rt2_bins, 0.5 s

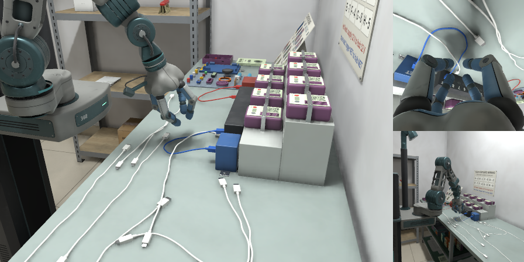R 442 54 893, 29 23 -93, 5 96 26, 34, tips 0 -27 158, 26 0 157, 0 27 157, -27 0 158. Base. Camera 743 -795 1276, -26 86 -44, 96 28 -1

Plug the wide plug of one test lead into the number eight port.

0 135 118 114 126 130 185 200 128 128 128 128 128 128 128 128 128 128 128 128 128 128 128
